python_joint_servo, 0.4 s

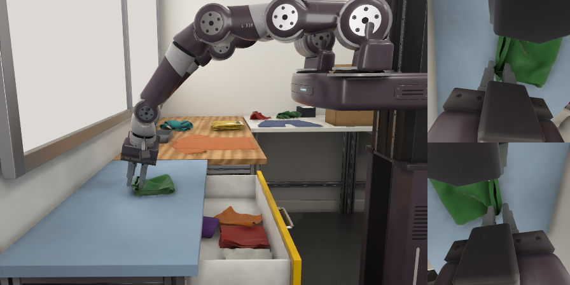R joints -7 74 26 35 22 35 -108, 618 -69 837, 18 24 -96, 97 12 21, 20. L joints -14 85 -6 65 -155 -21 88, 607 14 834, 23 -22 -95, -97 -12 -21, 22. Torso joints 812. Base. Camera 376 994 1136, 1 -98 -19, -100 -1 -1
right.servo_j([-0.129, 1.291, 0.448, 0.615, 0.381, 0.606, -1.887])
right.gripper.move(0.020)
left.servo_j([-0.250, 1.478, -0.097, 1.131, -2.705, -0.372, 1.532])
left.gripper.move(0.022)
torso.move(0.812)
base.move(0.000, 0.000, 0.000)

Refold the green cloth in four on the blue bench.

right.servo_j([-0.129, 1.214, 0.477, 0.658, 0.382, 0.600, -1.889])
left.servo_j([-0.248, 1.410, -0.089, 1.191, -2.689, -0.362, 1.514])
